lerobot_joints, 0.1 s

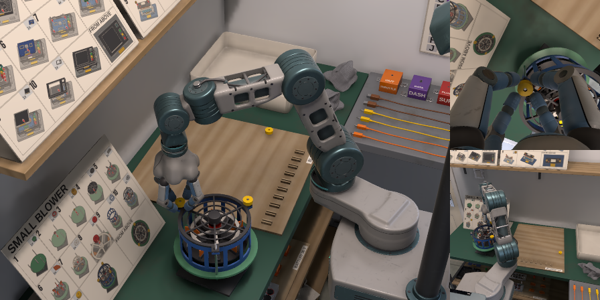R joints 18 -54 15 90 1 75 -131, 536 169 1041, 0 -1 -100, -97 26 0, 29, tips 0 -24 158, 25 0 157, 0 24 157, -24 0 158. Torso joints 590. Base. Camera -26 1258 2218, 29 -71 -64, -93 -36 -2
{"j1.pos": 18.3, "j2.pos": -53.6, "j3.pos": 15.4, "j4.pos": 90.2, "j5.pos": 1.3, "j6.pos": 74.9, "j7.pos": -130.9, "grip.pos": 18, "thumb_x.pos": 0.0, "thumb_y.pos": -23.5, "thumb_z.pos": 157.8, "index_x.pos": 24.7, "index_y.pos": 0.0, "index_z.pos": 157.3, "middle_x.pos": 0.0, "middle_y.pos": 24.1, "middle_z.pos": 157.4, "ring_x.pos": -23.8, "ring_y.pos": 0.0, "ring_z.pos": 157.6, "t1.pos": 590.3, "forward.pos": 0.0, "left.pos": 0.0, "turn_left.pos": 0.0}

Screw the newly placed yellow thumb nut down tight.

{"j1.pos": 20.0, "j2.pos": -55.6, "j3.pos": 16.4, "j4.pos": 88.9, "j5.pos": 1.2, "j6.pos": 75.4, "j7.pos": -157.0, "grip.pos": 12, "thumb_x.pos": 0.0, "thumb_y.pos": -17.5, "thumb_z.pos": 157.8, "index_x.pos": 20.7, "index_y.pos": 0.0, "index_z.pos": 157.3, "middle_x.pos": 0.0, "middle_y.pos": 19.1, "middle_z.pos": 157.4, "ring_x.pos": -18.9, "ring_y.pos": 0.0, "ring_z.pos": 157.6, "t1.pos": 590.3, "forward.pos": 0.0, "left.pos": 0.0, "turn_left.pos": 0.0}
